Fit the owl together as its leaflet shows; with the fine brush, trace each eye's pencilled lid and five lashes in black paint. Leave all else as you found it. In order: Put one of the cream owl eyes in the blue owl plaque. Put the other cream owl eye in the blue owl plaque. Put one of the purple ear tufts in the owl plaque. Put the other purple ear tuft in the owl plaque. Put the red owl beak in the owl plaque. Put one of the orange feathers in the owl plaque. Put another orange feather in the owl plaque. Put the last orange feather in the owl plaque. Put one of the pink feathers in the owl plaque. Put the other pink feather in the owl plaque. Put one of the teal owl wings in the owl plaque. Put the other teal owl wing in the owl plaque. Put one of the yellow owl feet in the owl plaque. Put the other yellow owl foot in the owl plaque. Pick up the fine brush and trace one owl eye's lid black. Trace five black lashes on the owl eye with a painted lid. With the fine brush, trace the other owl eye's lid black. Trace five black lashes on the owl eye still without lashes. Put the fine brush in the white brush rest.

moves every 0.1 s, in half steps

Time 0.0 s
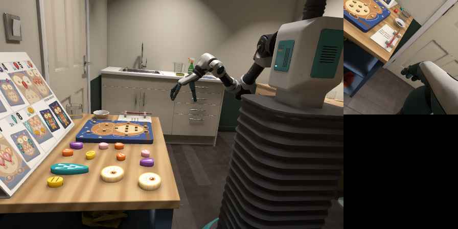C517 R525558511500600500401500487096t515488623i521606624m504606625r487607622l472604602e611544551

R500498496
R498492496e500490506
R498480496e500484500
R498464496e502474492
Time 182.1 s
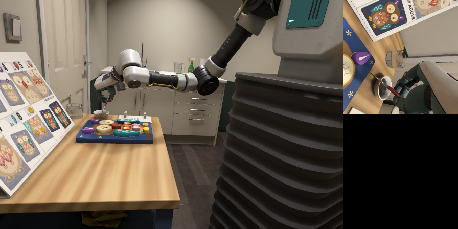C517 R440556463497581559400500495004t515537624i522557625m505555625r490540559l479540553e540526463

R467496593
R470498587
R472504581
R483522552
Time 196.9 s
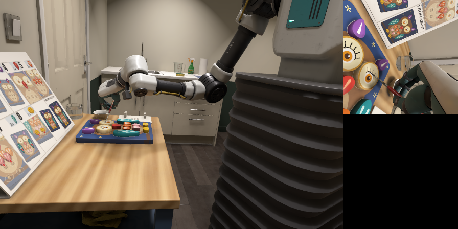C517 R447560452496581559400500494004t515537624i522557625m505555625r490540559l479540553e546532454

R496496504
R498496504
R498496504
R500498504
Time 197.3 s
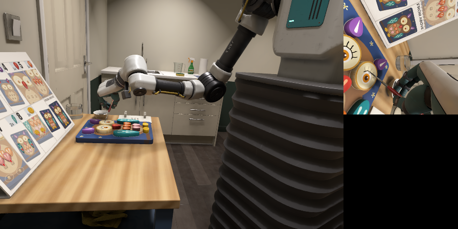C517 R446560453496581559400500494004t515537624i522557625m505555625r490540559l479540553e545531455

R500498506
R500496506
R502496506
R502496504
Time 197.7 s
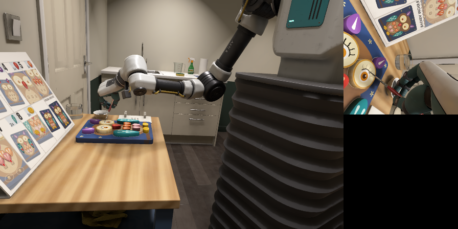C517 R446560455496581559400500494004t515537624i522557625m505555625r490540559l479540553e545531457

R502498504
R504498504
R506498504
R506496504
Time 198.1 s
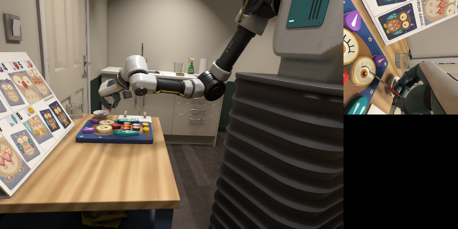C517 R447560456496581559400500494004t515537624i522557625m505555625r490540559l479540553e546531458

R504496504
R506496504
R506496504
R508496502
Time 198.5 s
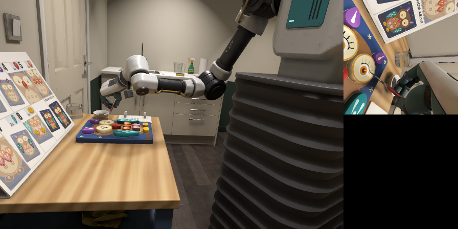C517 R447560457496581559400500494004t515537624i522557625m505555625r490540559l479540553e546530460

R506496502
R504494498
R500492494
R496492492
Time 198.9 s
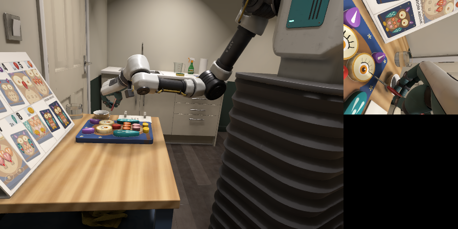C517 R448560457496581559400500494004t515537624i522557625m505555625r490540559l479540553e547530460

R494494494
R498500498
R500504502
R500504504
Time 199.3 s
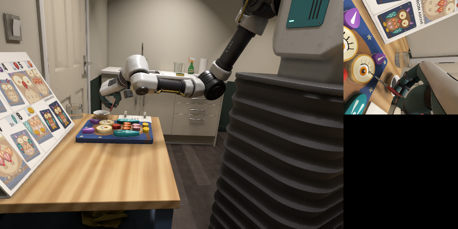C517 R447560457497581559400500494004t515537624i522557625m505555625r490540559l479540553e546530460

R498498504
R498496502
R498496502
R496498502
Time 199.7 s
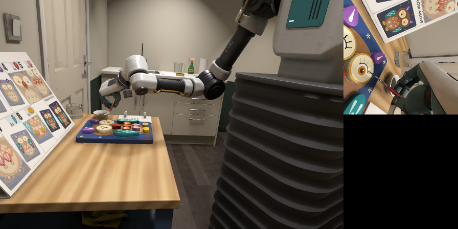C517 R446560458496581559400500494004t515537624i522557625m505555625r490540559l479540553e546530460

R496496502
R496496502
R496496500
R498492496
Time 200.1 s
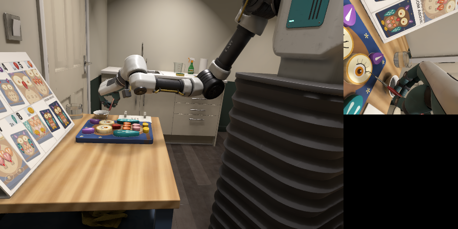C517 R445560458496581559400500494004t515537624i522557625m505555625r490540559l479540553e545529460

R500488492
R502488492
hold
hold
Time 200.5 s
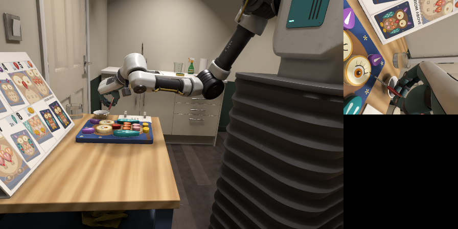C517 R445559458496581559400500494004t515537624i522557625m505555625r490540559l479540553e545529460

hold
R496486508
R489478522
R477480547
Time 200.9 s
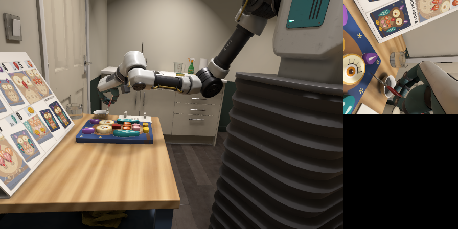C517 R444557461496581559400500494004t515537624i522557625m505555625r490540559l479540553e543528462

R468490569
R460496583
R460496585
R462500577
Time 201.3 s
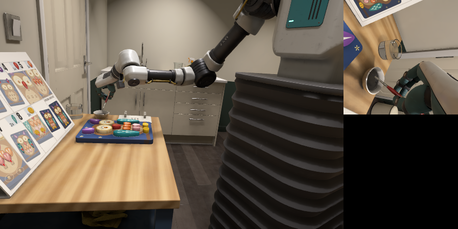C517 R435556477497581559400500494004t515537624i522557625m505555625r490540559l479540553e538520473

R468508563
R481524538
R494538514
R502540498
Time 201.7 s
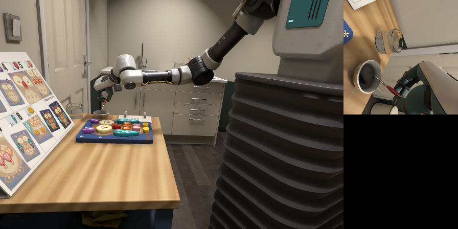C517 R432563485497581559400500494004t515537624i522557625m505555625r490540559l479540553e536518474

R502530498
R502516502
R500500506
R502474504
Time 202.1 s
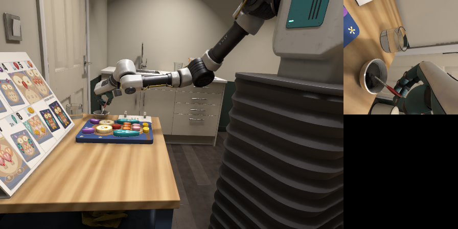C517 R432566485497581559400500494004t515537624i522557625m505555625r490540559l479540553e536519472

R504452498
R511446478
R521456455
R532474427
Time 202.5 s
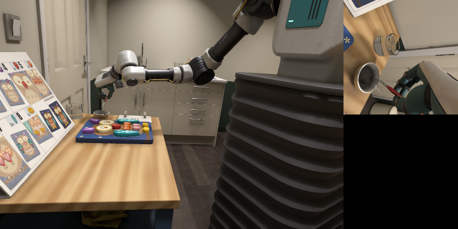C517 R434557480496581559400500494004t515537624i522557625m505555625r490540559l479540553e537517475

R539488407
R543496395
R543498397
R541498401
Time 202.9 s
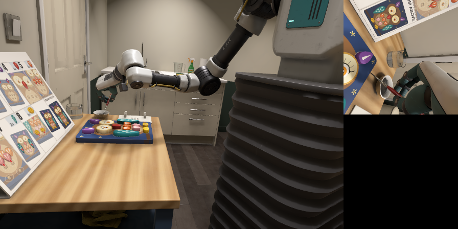C517 R442556462496581559400500494004t515537624i522557625m505555625r490540559l479540553e542527464

R538500411
R526508439
R515518468
R504514490
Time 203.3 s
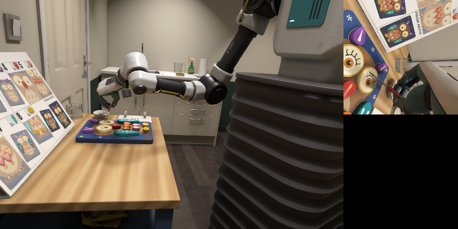C517 R447558449496581559400500494004t515537624i522557625m505555625r490540559l479540553e546533451

hold
hold
hold
R502496498
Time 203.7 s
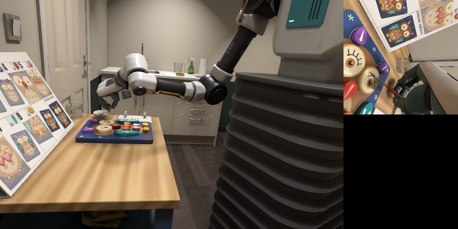C517 R447559449496581559400500494004t515537624i522557625m505555625r490540559l479540553e546533451

hold
hold
R498500500
R496502502
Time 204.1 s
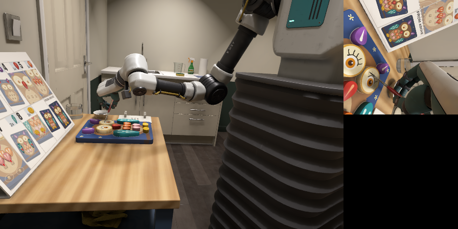C517 R447559449496581559400500494004t515537624i522557625m505555625r490540559l479540553e546533451

R496502504
R500504506
R504502504
R508500502
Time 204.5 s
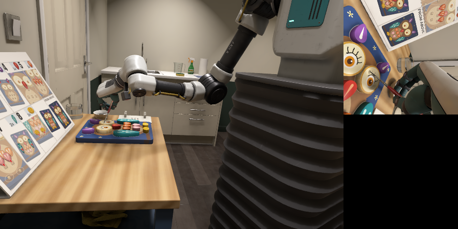C517 R447560450496581559400500494004t515537624i522557625m505555625r490540559l479540553e546533452

R506496502
R506498502
R504498502
R504498502
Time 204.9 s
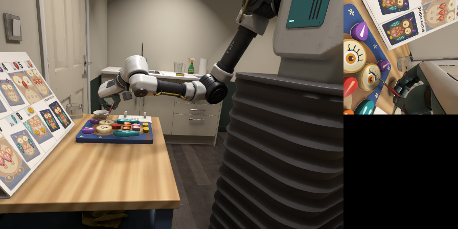C517 R448561451496581559400500494004t515537624i522557625m505555625r490540559l479540553e547533453

R502496504
R504494504
R502492500
R500490494
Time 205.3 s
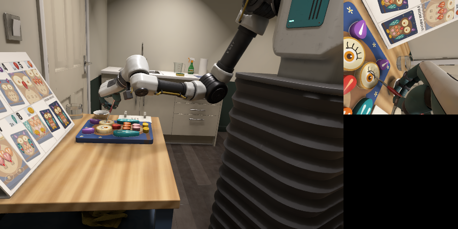C517 R448560451496581559400500494004t515537624i522557625m505555625r490540559l479540553e547532454

R488492494
R478494495
R482500500
R494504504
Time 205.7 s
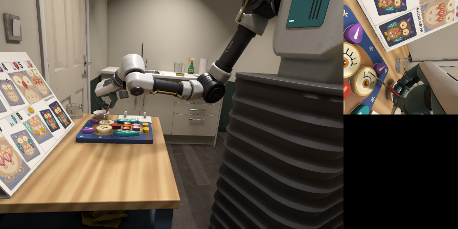C517 R445560451497581559400500494004t515537624i522557625m505555625r490540559l479540553e544532452

R504502504
R508498502
R510496502
R510498502
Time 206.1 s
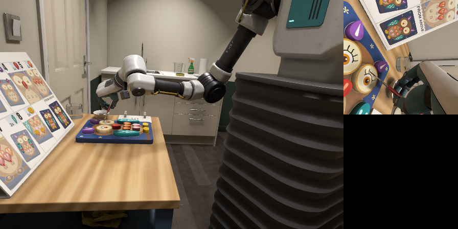C517 R446560452496581559400500494004t515537624i522557625m505555625r490540559l479540553e545532453

R508498502
R506496502
R504492498
R502490496
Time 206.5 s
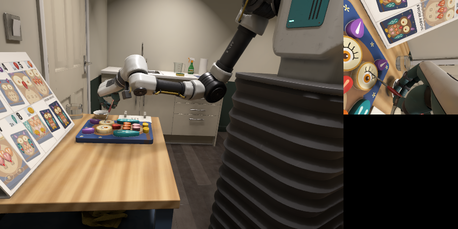C517 R447560452496581559400500494004t515537624i522557625m505555625r490540559l479540553e546532454

R498492500
R496496506
R498500510
R500504508
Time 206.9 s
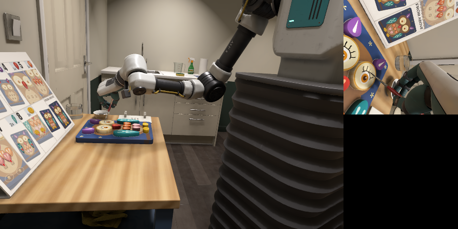C517 R446560454496581559400500494004t515537624i522557625m505555625r490540559l479540553e545531455

R498502504
R496498498
R494496496
R494498496
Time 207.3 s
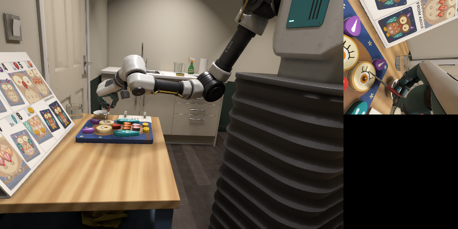C517 R445560454496581559400500494004t515537624i522557625m505555625r490540559l479540553e545531455

R494498498
R494496498
R496492496
R502490494
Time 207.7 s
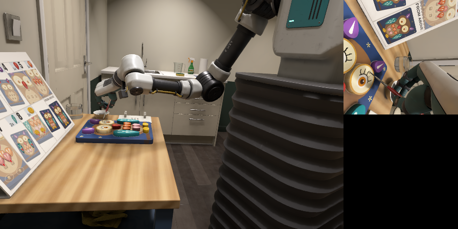C517 R444560454496581559400500494004t515537624i522557625m505555625r490540559l479540553e543531454

R512492502
R518496510
R516500512
R508502508
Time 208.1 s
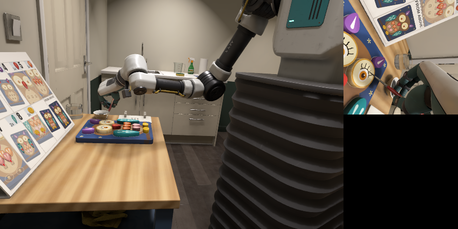C517 R446560455496581559400500494004t515537624i522557625m505555625r490540559l479540553e545531457

R500502504
R494500502
R492498500
R494496500
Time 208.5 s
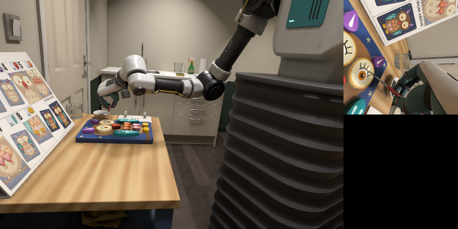C517 R445561456496581559400500494004t515537624i522557625m505555625r490540559l479540553e545530458

R494496500
R494496500
R496492496
R500486492
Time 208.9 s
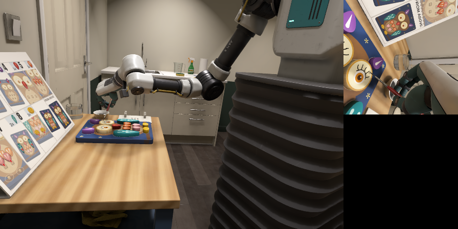C517 R444560456496581559400500494004t515537624i522557625m505555625r490540559l479540553e544530457

R502488492
hold
hold
hold
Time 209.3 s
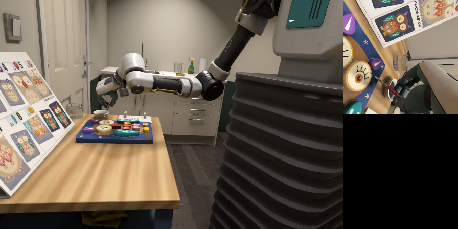C517 R444559455496581559400500494004t515537624i522557625m505555625r490540559l479540553e543530457

R502478500500504502500
R506462504498508502500
R510466512492518506500
R515488520488530510500
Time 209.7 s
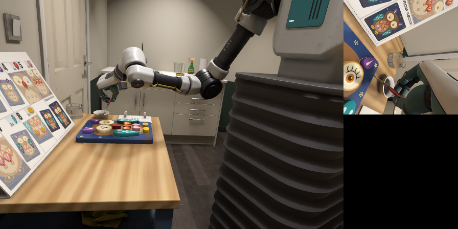C517 R445554457499583556400497503004t515537624i522557625m505555625r490540559l479540553e542529459

R517502526486536512500
R517504526486536512500
R517504526486536510500
R517504524486536510500
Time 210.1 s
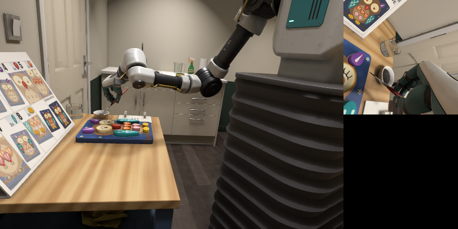C517 R449556462506589546405491529004t515537624i522557625m505555625r490540559l479540553e543528462

R517506526486538512500
R517506526486538512500
R517504526486536512500
R519504527484536512500
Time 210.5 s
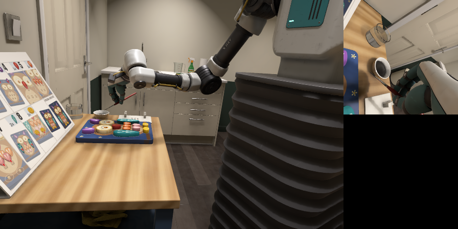C517 R452558468509594534416488553004t515537624i522557625m505555625r490540559l479540553e543526466

R519506527484536512500
R519504527486536512500
R517504526486538510500
R517504524486536510500
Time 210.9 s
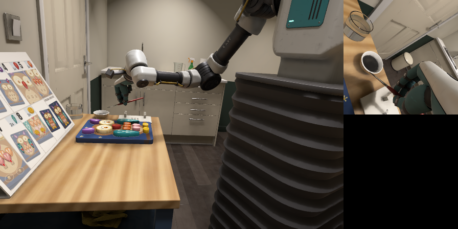C517 R456560473509597521434490574004t515537624i522557625m505555625r490540559l479540553e544522473

R517504526486536512500
R521506527486536512500
R521506527486538512500
R519506525486536510500
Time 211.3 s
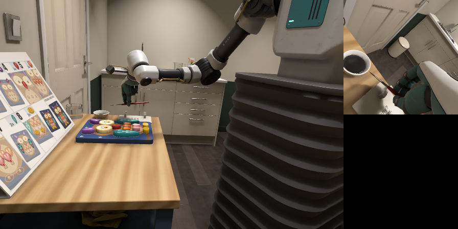C517 R459561478505599511453493588004t515537624i522557625m505555625r490540559l479540553e544518480

R519510527486536510500
R517518524486534510500
R514524516490524508500
R506526506494512504500
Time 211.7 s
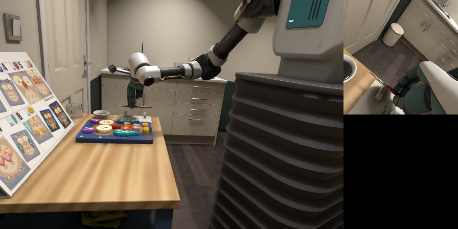C517 R462566483500600500475500597004t515537624i522557625m505555625r490540559l479540553e545513486

R502518500498504502500
hold
hold
hold
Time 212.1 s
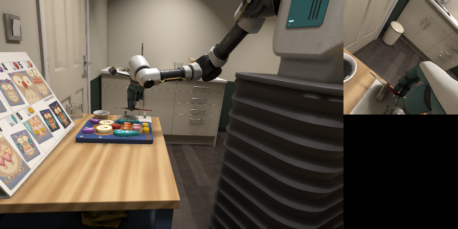C517 R462568483499600500476500597004t515537624i522557625m505555625r490540559l479540553e546514485

R500508498500498500500
R500520498500496500500
R500522498
R502516496
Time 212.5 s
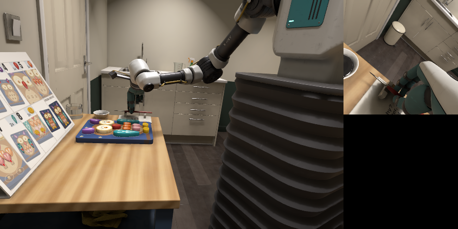C517 R462571483499600500474500597004t515537624i522557625m505555625r490540559l479540553e547516483

R500508498
hold
hold
hold
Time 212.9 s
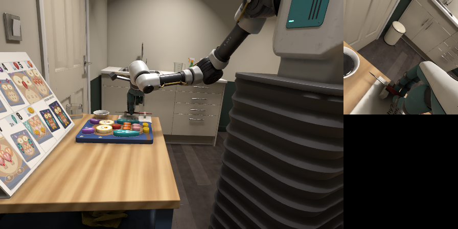C517 R462573483499600500474500597004t515537624i522557625m505555625r490540559l479540553e547517482

Rt501506498i500497499m500497499
Rt501500500i500499500m500499500
Rt500498500i500502500m500502500
Rt500496500i499504500m500504500
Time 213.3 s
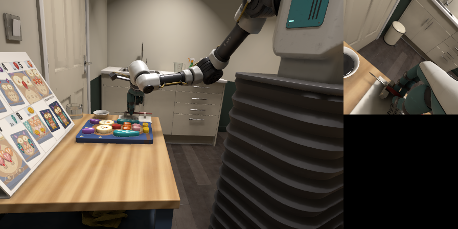C517 R462573483499600500474500597007t515535624i522558626m505557626r490540559l479540553e547517482

Rt500492500i500509500m500510500r500500502l500500502
Ri501506500
Rt500496500m501505500r500501504l500500504
Rr500501504
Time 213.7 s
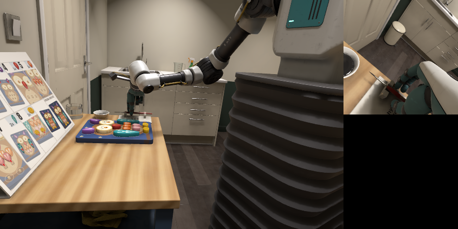C517 R462573483499600500474500597022t515529624i523565625m506565626r490540562l479540556e547517482

Ri501500500l500500503
Rr500500502
Rr500500502l500500502
hold
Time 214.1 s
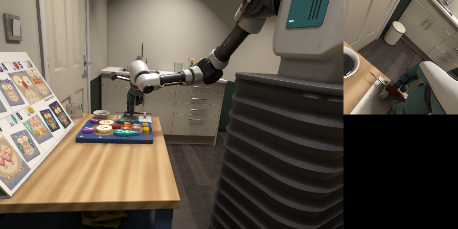C517 R462573483499600500474500597022t515528624i524565625m506565626r490540565l478540559e547517482

hold
R502476498t500494500i500506500m500506500
R502456498
R500442498504500502500i500505500
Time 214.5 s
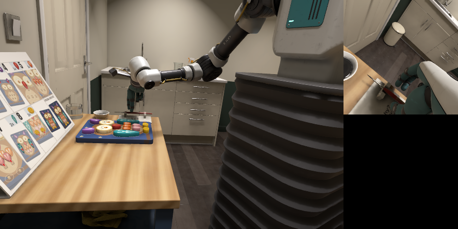C517 R462568483499600500474500597032t515523624i524570625m506571626r490540566l478540559e546514485

R500440496508500502500
R502434494516500504500
R502432494526500507500
R502434492534502507500
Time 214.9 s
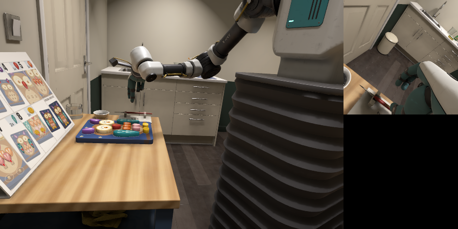C517 R462555483495599513474486596034t515523624i524571625m506571626r490540566l478540559e545512487

R502438490536502507500
R502448492532500507500
R500462494524500507500
R500480498
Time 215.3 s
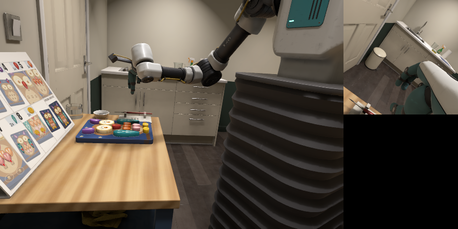C517 R462545482490594532476467591034t515523624i524571625m506571626r490540566l478540559e545519479

R500492498
R500496498502500500500
hold
hold
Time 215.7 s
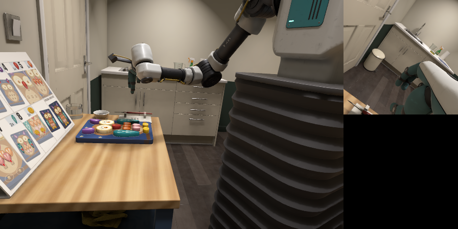C517 R462545482490594533476466591034t515523624i524571625m506571626r490540566l478540559e545520477

hold
hold
hold
R500498498
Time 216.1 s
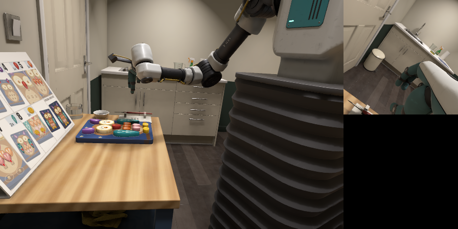C517 R462545482490594533476466591034t515523624i524571625m506571626r490540566l478540559e545520477

hold
R500498498
hold
hold
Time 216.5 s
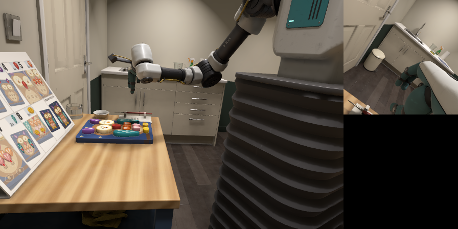C517 R462545482490594533476466591034t515523624i524571625m506571626r490540566l478540559e545520477

hold
hold
hold
hold
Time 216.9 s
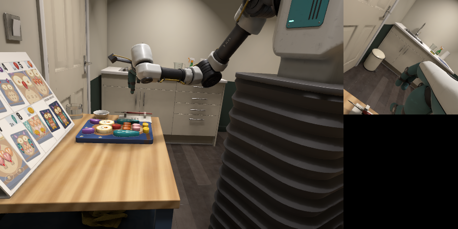C517 R462545482490594533476466591034t515523624i524571625m506571626r490540566l478540559e545520477

hold
hold
hold
hold
